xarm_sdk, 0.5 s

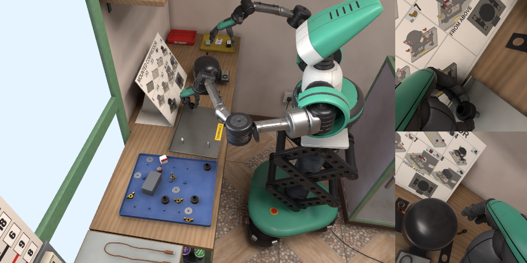R 523 -297 1041, -1 0 -100, 100 0 -1, 96, tips 15 -12 123, 21 106 124, 4 106 125, -13 107 122, -28 104 102. L 604 15 863, -8 3 -100, -95 30 8, 24, tips 15 -25 124, 24 -64 125, 7 -63 126, -10 -42 59, -21 -41 54. Base. Camera 288 1082 1848, 18 -66 -73, -97 -26 0
right.set_servo_cartesian([523.1, -297.0, 1041.3, -179.7, -0.1, 90.0])
right.set_gripper_position(850)
right.move_thumb(15.0, -12.1, 123.0)
right.move_index(21.1, 105.7, 124.2)
right.move_middle(4.0, 106.4, 125.3)
right.move_ring(-12.5, 106.8, 121.6)
right.move_little(-28.2, 104.4, 102.2)
left.set_servo_cartesian([603.9, 15.2, 862.9, 175.2, 0.4, -107.6])
left.set_gripper_position(212)
left.move_thumb(15.1, -24.6, 124.5)
left.move_index(23.7, -63.7, 125.4)
left.move_middle(6.6, -63.5, 125.6)
left.move_ring(-10.3, -41.8, 59.2)
left.move_little(-21.3, -40.7, 53.7)
base.move(0.0, 0.0, 0.0)

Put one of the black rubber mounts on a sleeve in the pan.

right.set_servo_cartesian([522.8, -296.3, 1041.7, -179.7, -0.1, 90.0])
right.move_thumb(14.9, -12.0, 123.1)
right.move_index(21.1, 105.6, 124.2)
right.move_middle(3.9, 106.3, 125.3)
right.move_ring(-12.6, 106.7, 121.6)
right.move_little(-28.2, 104.3, 102.2)
left.set_servo_cartesian([603.9, 15.4, 851.3, 173.5, 0.7, -107.7])
left.set_gripper_position(84)
left.move_thumb(15.5, -30.3, 123.4)
left.move_index(23.3, -61.9, 125.0)
left.move_middle(6.4, -61.0, 124.5)
left.move_ring(-10.6, -42.0, 59.1)
left.move_little(-21.1, -40.6, 54.1)
base.move(0.0, 0.1, 0.0)
